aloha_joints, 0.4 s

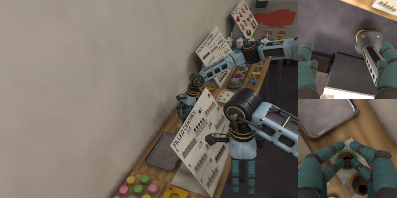R joints 74 34 -92 58 -83 45 -114, 663 -196 927, 37 34 -87, 68 -73 0, 7, tips 19 -12 131, 19 11 131, -19 13 131, -19 -12 131. L joints 152 76 -128 107 110 -108 119, 394 381 1225, 0 0 -100, 0 -100 0, 112, tips 19 66 131, 19 -66 131, -19 -66 131, -19 66 131. Torso joints 785. Base. Camera 427 865 1823, 30 -77 -56, -95 -23 -19
[2.655, 1.320, -2.237, 1.860, 1.914, -1.881, 2.079, 1.00, 0.019, 0.066, 0.131, 0.019, -0.066, 0.131, -0.019, -0.066, 0.131, -0.019, 0.066, 0.131, 1.296, 0.600, -1.607, 1.014, -1.452, 0.793, -1.997, 0.07, 0.019, -0.012, 0.131, 0.019, 0.011, 0.131, -0.019, 0.013, 0.131, -0.019, -0.012, 0.131, 0.785, 0.000, 0.000, 0.000]

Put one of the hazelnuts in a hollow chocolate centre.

[2.655, 1.320, -2.237, 1.860, 1.914, -1.881, 2.079, 1.00, 0.019, 0.066, 0.131, 0.019, -0.066, 0.131, -0.019, -0.066, 0.131, -0.019, 0.066, 0.131, 1.295, 0.599, -1.607, 1.013, -1.452, 0.792, -1.997, 0.18, 0.019, -0.018, 0.131, 0.019, 0.018, 0.131, -0.019, 0.016, 0.130, -0.019, -0.016, 0.130, 0.785, 0.000, 0.000, 0.000]
